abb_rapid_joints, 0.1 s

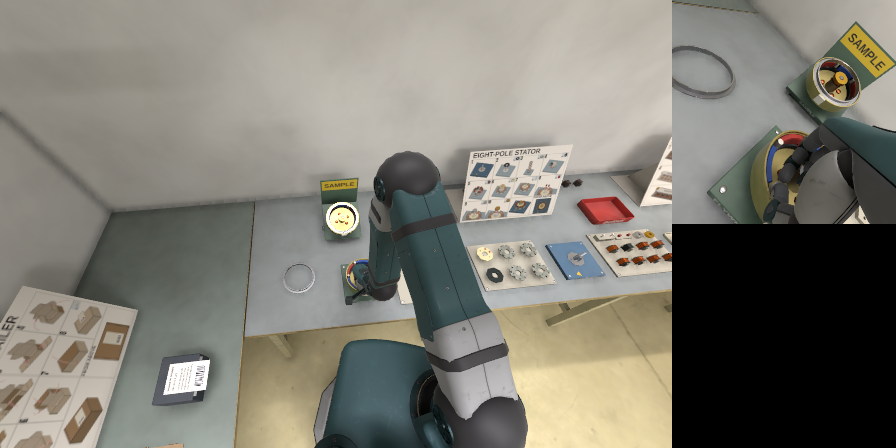R joints -30 59 132 -42 4, 376 202 872, -10 -1 -99, 89 45 -10, 0, tips 18 35 106, 19 54 108, 6 43 70. Torso joints 817. Base. Head 14 55. Camera 10 191 1758, 56 14 -82, 24 -97 0
MoveAbsJ [-29.9,58.8,132.0,-42.3,3.7], vmax, fine, tool0;
g_MoveTo 0.0;
Set_thumb [18.1,35.2,106.3];
Set_index [19.0,53.7,107.9];
Set_middle [6.4,43.3,69.7];
Set_torso [817.3];
Set_base [0.0,0.0,0.0];
Set_head [14.0,55.0];

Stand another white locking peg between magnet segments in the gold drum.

MoveAbsJ [-29.8,59.0,131.9,-42.5,3.6], vmax, fine, tool0;
Set_thumb [18.2,36.5,105.9];
Set_index [19.3,52.0,106.9];
Set_middle [6.3,43.4,69.9];
